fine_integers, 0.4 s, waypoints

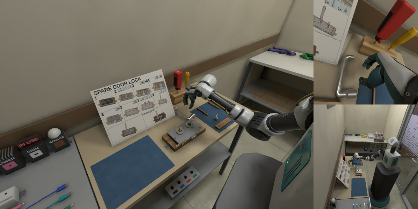R 522 -425 849, 0 15 -99, 87 -48 -8, 34, tips 15 22 124, 24 71 125, 7 71 125, -10 40 66, -22 39 59. Base. Camera 175 288 1452, 52 -60 -61, -77 -64 -3
52182,-42507,84905,-25929,-15192,-1165,3404,1496,2216,12433,2403,7128,12537,655,7111,12494,-983,4040,6584,-2165,3919,5912,0,0,0

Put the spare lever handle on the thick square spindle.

55293,-43095,85138,-28878,-8182,-550,3402,1486,2234,12432,2405,7122,12539,658,7105,12498,-985,4043,6601,-2147,3919,5914,-10,6,0
